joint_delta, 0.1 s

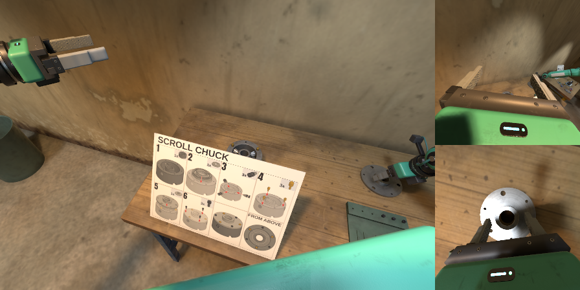R joints 45 96 -86 90 -82 31 -5, 398 -710 37, 31 -1 -95, -8 -100 -1, 76. L joints 51 54 -31 119 -77 39 -10, 577 148 508, 43 -90 -7, -89 -44 14, 110. Torso joints 724. Base. Camera 130 -16 691, 63 -12 -76, -19 -98 0

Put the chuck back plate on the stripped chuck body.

R496485498485500493499500 B500500500
